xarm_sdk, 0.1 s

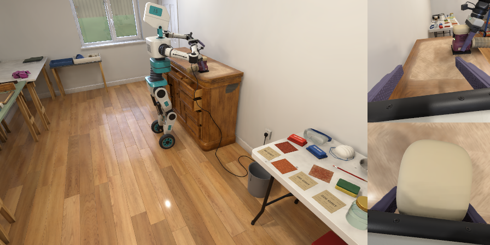R 449 -222 977, 37 1 -93, 1 -100 0, 98. L 595 151 1124, 16 -94 -31, -99 -17 -1, 128. Base. Camera -571 -2288 1669, 30 80 -52, 93 -37 -4
right.set_servo_cartesian([449.0, -221.7, 977.0, -179.8, -21.6, 0.4])
right.set_gripper_position(648)
left.set_servo_cartesian([594.6, 150.7, 1123.6, -178.3, -71.9, -81.9])
left.set_gripper_position(850)
base.move(0.0, 0.0, 0.0)

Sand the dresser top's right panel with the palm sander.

right.set_servo_cartesian([444.9, -202.9, 958.2, -180.0, -19.7, 1.0])
right.set_gripper_position(583)
left.set_servo_cartesian([596.5, 150.3, 1122.2, -178.7, -71.9, -81.5])
